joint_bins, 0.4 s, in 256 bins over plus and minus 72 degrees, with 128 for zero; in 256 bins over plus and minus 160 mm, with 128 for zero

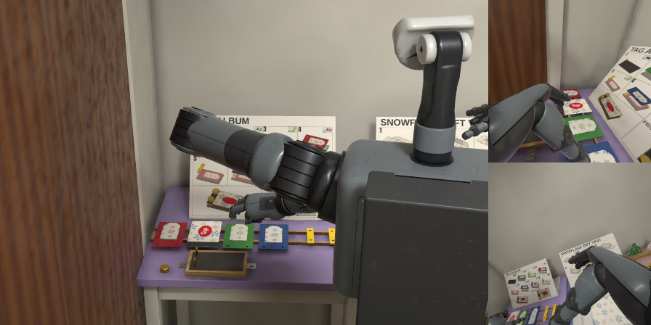R joints 18 45 8 127 -111 69 -112, 490 -93 1213, 12 86 -50, 99 -15 -1, 96, tips 17 -13 122, 29 106 123, 6 107 125, -18 107 121. L joints 63 77 -89 110 -150 93 0, 522 403 914, 63 24 -73, 26 -96 -9, 96, tips 17 13 122, 29 -106 123, 6 -107 125, -13 -40 67. Torso joints 698. Base. Camera -1015 39 1787, 88 23 -42, 25 -97 -1

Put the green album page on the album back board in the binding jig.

128 128 128 128 128 128 128 255 128 128 128 128 128 128 128 128 128 128 128 128 138 128 112 125 125 126 131 255 128 128 128 128 128 128 128 128 128 128 128 128 128 128 128 128
